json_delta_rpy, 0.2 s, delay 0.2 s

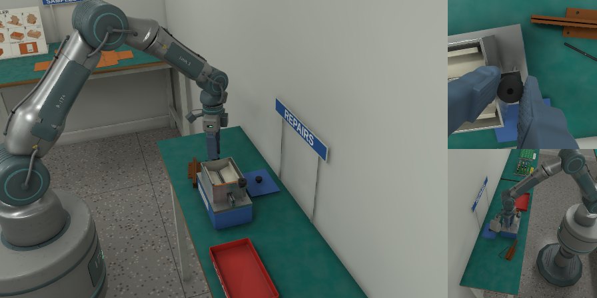R 534 276 154, -1 0 -100, 28 96 -1, 24. Base. Camera 438 -901 898, 9 84 -53, 99 -13 -3

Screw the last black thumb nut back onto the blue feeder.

{"arm": {"position": {"x": 0.1, "y": -0.3, "z": 0.0}, "rotation": {"roll": -0.1, "pitch": -0.1, "yaw": -0.4}, "grip": 0.22}}
